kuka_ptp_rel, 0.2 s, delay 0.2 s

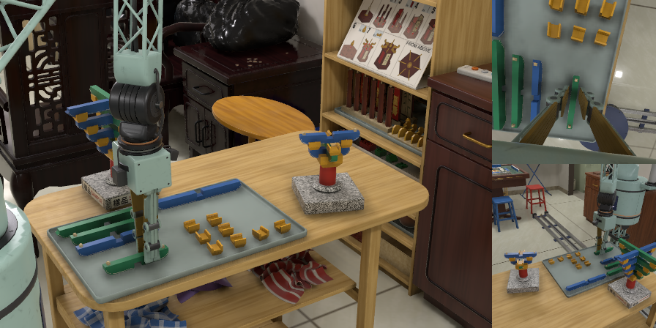R joints -38 59 130 0 -9 37, 465 335 42, 0 0 -100, 1 -100 0, 28. Torso joints 228. Base. Camera -79 -1015 923, 46 78 -43, 86 -51 -1

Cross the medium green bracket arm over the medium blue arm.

GRIP(0.0)
